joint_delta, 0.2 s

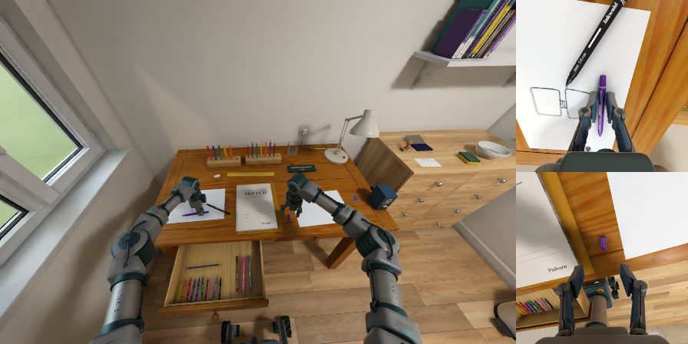R joints 82 33 -73 80 77 -97 57, 589 -195 191, -1 0 -100, -21 -98 0, 60. L joints 89 25 -95 45 91 -80 -63, 672 266 124, -1 1 -100, -99 -10 1, 14. Torso joints 265. Base. Camera 143 -5 926, 71 -5 -70, -7 -100 0

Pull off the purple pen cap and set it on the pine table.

L500500500500500500500506 B500500500
